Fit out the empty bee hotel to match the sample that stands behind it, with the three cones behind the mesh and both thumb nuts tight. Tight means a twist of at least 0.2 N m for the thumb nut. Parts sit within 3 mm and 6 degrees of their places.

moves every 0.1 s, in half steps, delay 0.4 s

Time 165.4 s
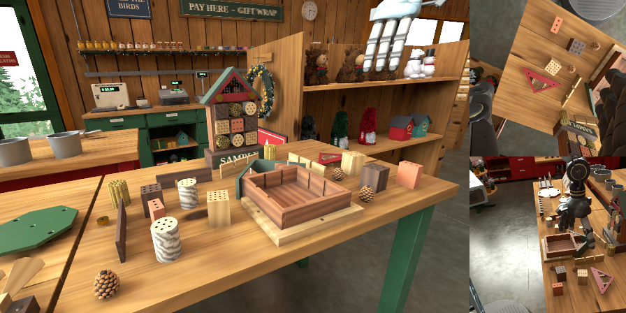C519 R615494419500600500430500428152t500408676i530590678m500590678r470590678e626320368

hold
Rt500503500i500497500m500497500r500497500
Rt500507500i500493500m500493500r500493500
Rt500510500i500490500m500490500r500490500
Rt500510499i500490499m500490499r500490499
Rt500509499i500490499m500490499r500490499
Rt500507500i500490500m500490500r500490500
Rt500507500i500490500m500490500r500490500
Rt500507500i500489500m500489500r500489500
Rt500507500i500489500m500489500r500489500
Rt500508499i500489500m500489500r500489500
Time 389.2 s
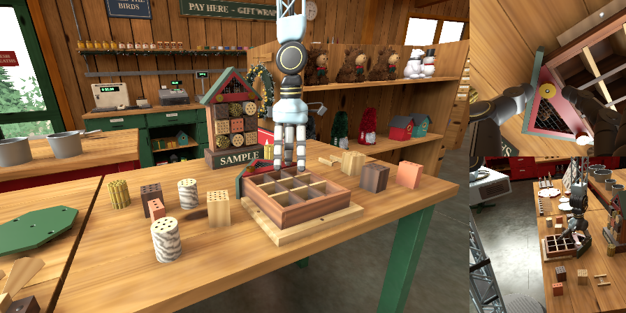C519 R542557408500600500488500401040t500467676i530622660m500531679r470623659e542372401

R500500500500458500500
hold
hold
hold
R498504499t500503500i500503497m500496500r500502498
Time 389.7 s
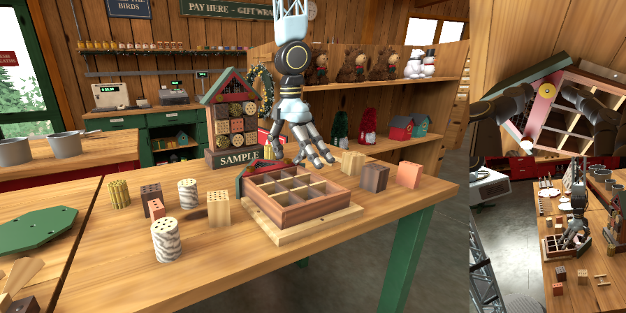C519 R542557408500600500565500424040t500467676i530622660m500531679r470623659e538372398

R498508499t500505500m500494500
Rt500505500m500494500
Rt500505500m500494500
Rt500505500m500494500
Rt500505500m500494500
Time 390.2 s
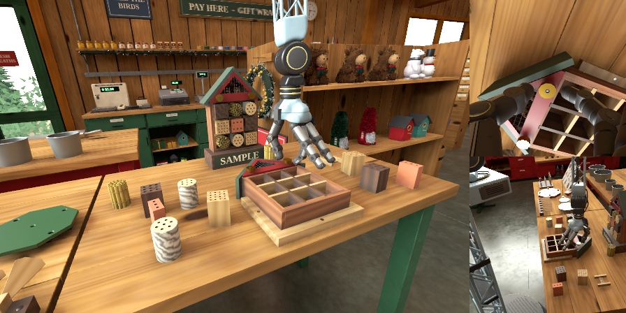C519 R542558408500600500566500425038t500468676i530622660m500529679r470622659e537373398

Rt500505500m500498499
Rt500503499i500503497m500493497
Rt500510496i500500499m500482493r500499500
R500500500500506500500t500517493i500496503m500472488r500495504
R500500500500542500500t500518493i500494505m500470487r500493506
R500498500500582500500t500518493i500495504r500494504
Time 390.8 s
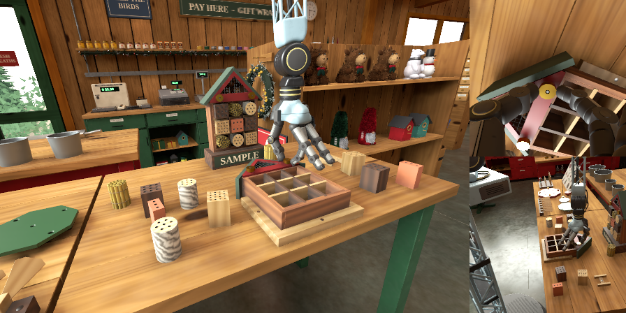C519 R542558408500600500566500425024t500475676i530621660m500522679r470622660e536373398

R500498500500606500500i500496503r500495503
R502500501500610500500r500496503
R500498500500608500500i500497502r500492505
R500498500500608500500
R502498501500608500500i500498501r500497502
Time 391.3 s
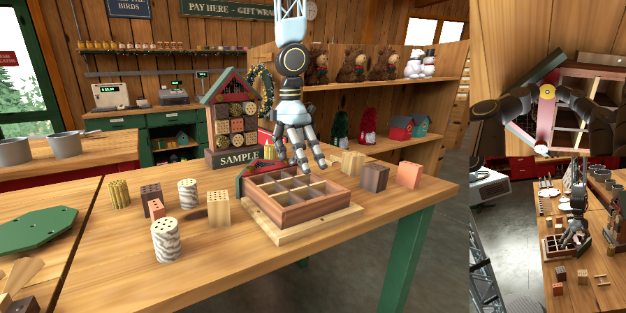C519 R542558407500600500534500406021t500477675i530612667m500520678r470612668e538373399

R502498501500608500500r500497501
R500498500500608500500i500498501
R501498498500608500500i500496502r500498501
R501498498502608501500i500496502r500496502
R501498498501608503500i500496502
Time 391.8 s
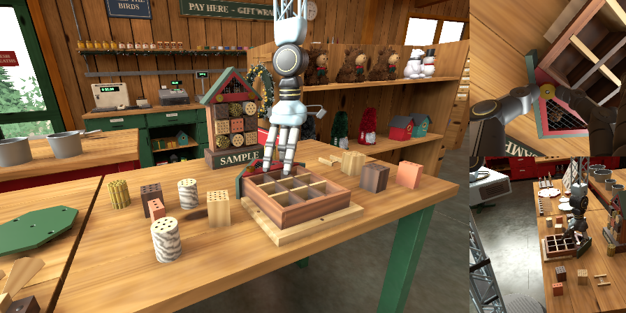C519 R541558408500600500442500419020t500477675i530608670m500520678r470605672e542373401

R501498498499606502500i500495502r500497501
R500498500499606502500i500496502r500498501
R500498500500608500500i500496502r500497501
R499498497500608500500i500495502
R499498497500608500500
